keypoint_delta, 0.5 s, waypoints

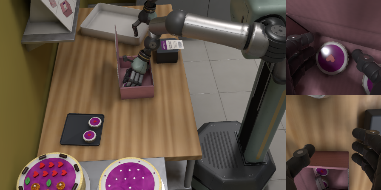R -11 1041 1413, -18 98 -1, 98 18 5, 59, tips 0 -39 145, 23 37 146, 0 37 147, -23 38 146. L -92 1141 1152, -52 77 -37, -31 24 92, 59, tips 0 39 145, 23 -37 147, 0 -37 146, -23 -38 146. Base. Camera 1992, -1 73 69, 100 2 0

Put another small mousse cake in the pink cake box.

R500500500496499500504501500t500500500i500501500m500501500r500500500 L501420497499501505501499497t500501500i500499500m500499500r500499501 B500500500
